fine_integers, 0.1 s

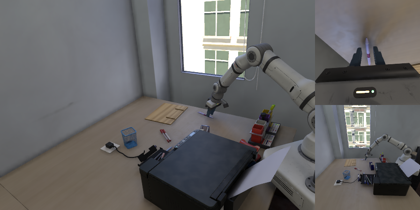R 751 149 27, 31 15 -94, -42 91 1, 31. Base. Camera -523 786 785, 88 -19 -43, -26 -96 -9
75112,14860,2749,-5949,27342,1124,3053,0,0,0

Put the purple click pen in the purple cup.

75071,14886,1728,-5952,27334,1121,3106,-5,0,3
